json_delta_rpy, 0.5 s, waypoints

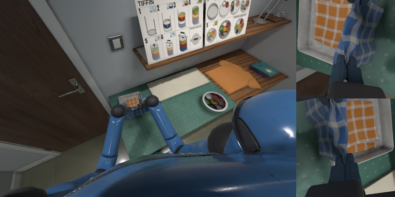R 494 -79 124, 44 23 -87, 89 4 46, 5. L 489 29 123, 46 -13 -88, -89 -4 -46, 7. Base. Camera 99 -20 821, 53 -16 -83, -28 -96 0

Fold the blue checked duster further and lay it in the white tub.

{"right": {"position": {"x": 86.4, "y": 2.8, "z": -28.3}, "rotation": {"roll": -1.1, "pitch": 11.9, "yaw": 0.0}, "grip": 0.07}, "left": {"position": {"x": 86.1, "y": 4.8, "z": -28.0}, "rotation": {"roll": -0.3, "pitch": 12.0, "yaw": 0.1}}, "base": {"forward": -0.5, "left": -0.3, "turn_left": 0.0}}
